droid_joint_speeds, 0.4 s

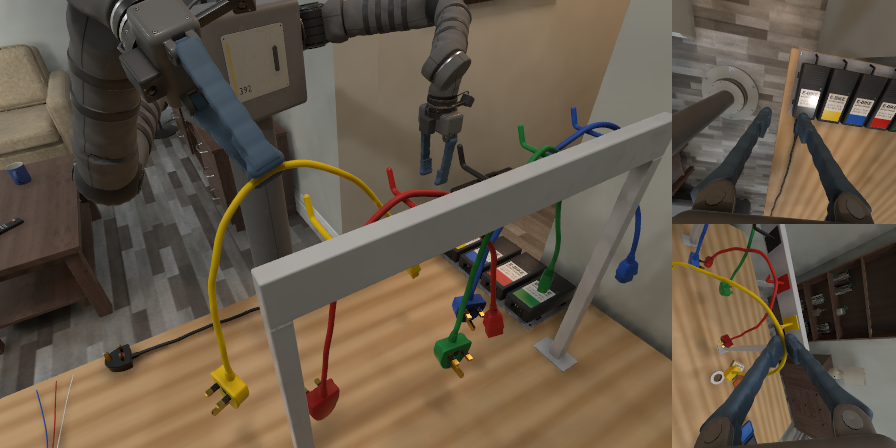R joints 70 38 -14 89 81 -116 -28, 713 -416 485, 83 3 -56, 55 -23 80, 5. L joints 100 36 -106 98 126 -95 162, 541 160 156, 0 -1 -100, 96 -28 0, 40. Camera 995 -589 659, -59 54 -60, 70 71 -5

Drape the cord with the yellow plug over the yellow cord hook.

[0.11, -0.14, 0.02, -0.43, -0.28, 0.29, -0.39, 1.00, 0.00, 0.00, 0.00, 0.00, 0.00, 0.00, 0.00, 0.68]
